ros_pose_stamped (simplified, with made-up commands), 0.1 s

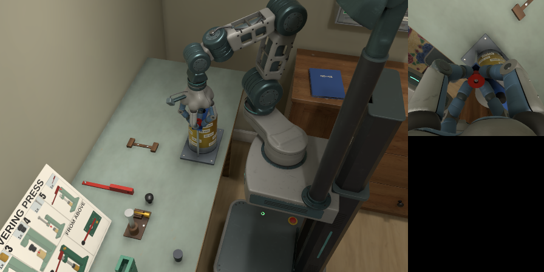R 369 8 1001, 0 0 -100, 3 -100 0, 22, tips 0 -20 156, 20 0 156, 0 21 156, -21 0 156. Base. Camera 109 864 1878, 18 -66 -73, -96 -27 0
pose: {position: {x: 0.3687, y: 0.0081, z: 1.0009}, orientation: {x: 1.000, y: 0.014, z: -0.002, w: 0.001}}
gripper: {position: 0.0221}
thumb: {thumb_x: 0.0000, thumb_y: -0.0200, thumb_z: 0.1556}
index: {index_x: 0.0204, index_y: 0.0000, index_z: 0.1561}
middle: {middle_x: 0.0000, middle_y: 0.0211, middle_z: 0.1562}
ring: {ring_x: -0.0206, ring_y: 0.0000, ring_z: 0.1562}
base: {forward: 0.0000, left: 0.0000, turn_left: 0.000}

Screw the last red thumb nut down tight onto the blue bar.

pose: {position: {x: 0.3698, y: 0.0084, z: 1.0018}, orientation: {x: 0.993, y: -0.117, z: 0.002, w: 0.000}}
gripper: {position: 0.0069}
thumb: {thumb_x: 0.0000, thumb_y: -0.0014, thumb_z: 0.1452}
index: {index_x: -0.0105, index_y: 0.0000, index_z: 0.1362}
middle: {middle_x: 0.0000, middle_y: -0.0092, middle_z: 0.1373}
ring: {ring_x: 0.0103, ring_y: 0.0000, ring_z: 0.1371}
base: {forward: 0.0000, left: 0.0001, turn_left: 0.000}
